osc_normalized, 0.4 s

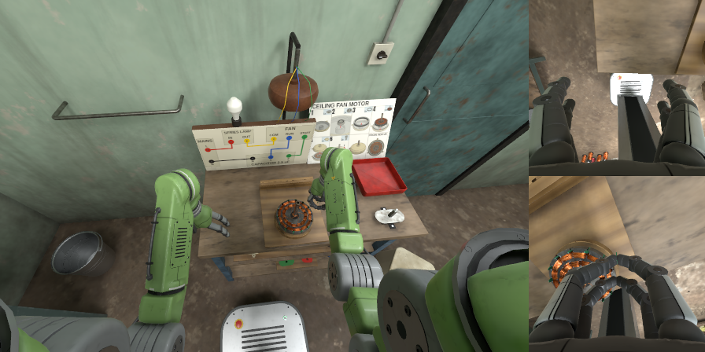R 479 -262 117, 0 0 -100, -39 -92 0, 0, tips 18 -5 145, 18 6 145, -18 4 145, -18 -6 145. L 381 159 187, 0 0 -100, 0 -100 0, 126, tips 18 74 147, 18 -74 147, -18 -74 147, -18 74 147. Base. Camera 106 -8 829, 59 -6 -80, -11 -99 0

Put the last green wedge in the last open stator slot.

[-0.180, 0.095, -0.030, 0.001, 0.003, 0.431, 1.00, 0.000, 0.000, 0.000, 0.000, 0.000, 0.000, 0.000, 0.000, 0.000, 0.000, 0.000, 0.000, 0.000, 0.000, 0.000, 0.000, 0.000, 0.000, -1.00, 0.000, 0.000, 0.000, 0.000, 0.000, 0.000, 0.000, 0.000, 0.000, 0.000, 0.000, 0.000, 0.000, 0.000, 0.000]
